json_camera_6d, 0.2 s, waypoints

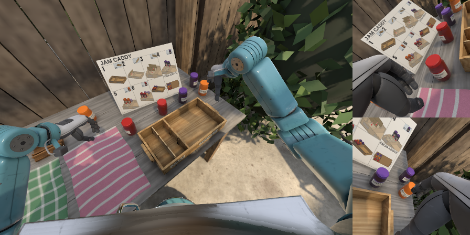R 160 -125 549, 0 60 80, -8 -80 60, 96, tips 15 -12 123, 21 106 124, 4 106 125. L -331 66 507, 10 52 85, -13 85 -50, 18, tips 15 -30 124, 21 -63 125, 4 -63 126. Base. Camera 1396, 0 -60 -80
{"right": {"position": [0.160, -0.125, 0.549], "rotation": [-0.997, 0.065, -0.050, -0.082, -0.795, 0.600], "gripper": 0.096, "thumb": [0.015, -0.012, 0.123], "index": [0.021, 0.106, 0.124], "middle": [0.004, 0.106, 0.125]}, "left": {"position": [-0.331, 0.066, 0.507], "rotation": [0.986, 0.058, -0.155, -0.130, 0.854, -0.504], "gripper": 0.018, "thumb": [0.015, -0.030, 0.124], "index": [0.021, -0.063, 0.125], "middle": [0.004, -0.063, 0.126]}, "base": [0.000, 0.000, 0.000]}

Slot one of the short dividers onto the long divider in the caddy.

{"right": {"position": [0.160, -0.125, 0.549], "rotation": [-0.997, 0.066, -0.049, -0.082, -0.795, 0.601], "gripper": 0.096, "thumb": [0.015, -0.012, 0.123], "index": [0.021, 0.106, 0.124], "middle": [0.004, 0.106, 0.125]}, "left": {"position": [-0.382, 0.067, 0.508], "rotation": [0.994, -0.056, -0.091, 0.002, 0.861, -0.508], "gripper": 0.019, "thumb": [0.015, -0.030, 0.124], "index": [0.021, -0.064, 0.125], "middle": [0.004, -0.064, 0.126]}, "base": [0.000, 0.000, 0.000]}
